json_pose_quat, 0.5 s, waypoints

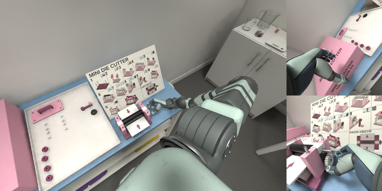R 336 -329 44, 17 85 -50, 98 -19 -1, 18, tips 12 17 104, 13 59 105, 5 37 55, -9 35 49. L 391 408 247, 3 -2 -100, -94 35 -4, 73, tips 13 3 105, 17 -82 106, 4 -82 105, -11 -82 102. Base. Head -45 56. Camera 103 -51 741, 39 -39 -83, -71 -71 0
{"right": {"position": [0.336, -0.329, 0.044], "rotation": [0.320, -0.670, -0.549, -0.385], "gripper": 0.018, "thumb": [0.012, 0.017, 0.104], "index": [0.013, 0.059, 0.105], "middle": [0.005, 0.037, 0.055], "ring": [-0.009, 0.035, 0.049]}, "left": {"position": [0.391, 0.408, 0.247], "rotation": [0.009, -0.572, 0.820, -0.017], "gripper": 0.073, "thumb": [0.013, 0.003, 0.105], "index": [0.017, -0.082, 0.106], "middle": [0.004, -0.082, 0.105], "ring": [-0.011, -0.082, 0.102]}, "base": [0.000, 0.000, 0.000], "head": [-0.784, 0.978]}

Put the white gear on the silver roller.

{"right": {"position": [0.336, -0.326, 0.044], "rotation": [0.320, -0.670, -0.548, -0.385], "gripper": 0.002, "thumb": [0.013, 0.020, 0.104], "index": [0.013, 0.056, 0.105], "middle": [0.005, 0.037, 0.056], "ring": [-0.009, 0.035, 0.050]}, "left": {"position": [0.390, 0.407, 0.248], "rotation": [0.011, -0.572, 0.820, -0.018], "index": [0.017, -0.081, 0.106]}}
